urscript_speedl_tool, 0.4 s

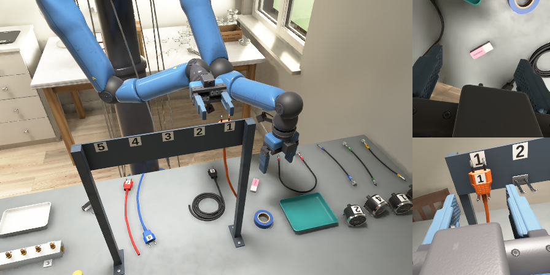R 29 436 625, 25 0 -97, -97 0 -25, 61. L 228 678 681, 0 100 0, -88 0 -47, 94. Camera 859, 0 64 77, 100 0 0

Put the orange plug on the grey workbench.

speedl(in_tool([0.002, 0.002, 0.037, 0.00, 0.00, 0.00]), a=5) # right
rq_move(105) # right
speedl(in_tool([0.000, 0.000, 0.000, 0.00, 0.00, 0.00]), a=5) # left
rq_move(0) # left
